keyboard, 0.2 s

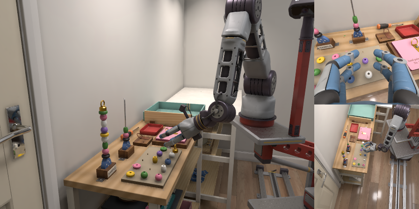R 40 367 938, -73 54 42, 50 1 86, 33, tips 18 -25 147, 18 25 147, -18 25 147, -18 -24 146. Base. Camera 1243, 0 24 97, 100 1 0

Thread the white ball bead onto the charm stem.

> d12 f3 s2 e1
